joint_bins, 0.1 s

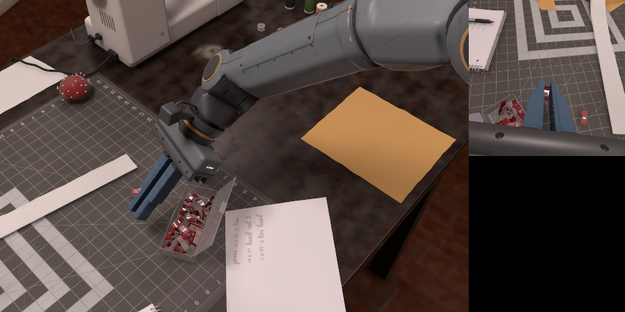R joints -47 52 82 59 51 66, 393 660 971, -36 59 -72, 87 50 -3, 9. Torso joints 718. Camera -87 519 1682, 64 -2 -77, -3 -100 0

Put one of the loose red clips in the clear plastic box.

129 118 146 137 116 125 13 128
